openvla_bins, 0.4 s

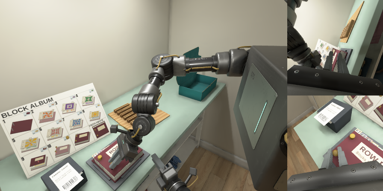R -124 269 627, -61 77 19, -30 -45 84, 17. L 47 260 646, -48 -45 75, 16 80 58, 14. Base. Camera 620, -5 -87 -50

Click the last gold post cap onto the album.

124 135 131 128 128 128 0 128 128 128 128 128 128 34 128 128 128
